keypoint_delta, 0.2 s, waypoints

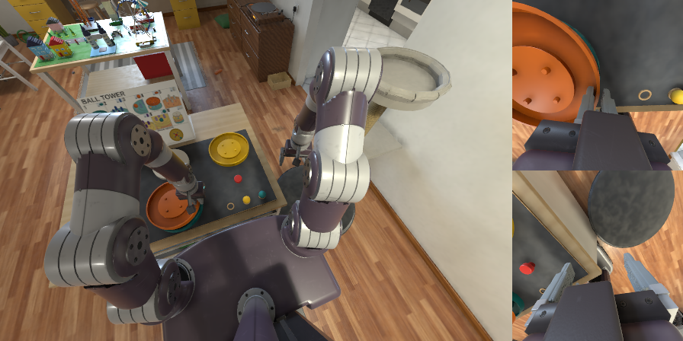R 158 649 419, 0 100 0, 100 0 -7, 94. L -240 713 275, -1 100 -1, 99 2 10, 16. Base. Camera 1570, 0 86 51, 100 0 0

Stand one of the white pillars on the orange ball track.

R500500500 L494479500500499500500500499 B500500500
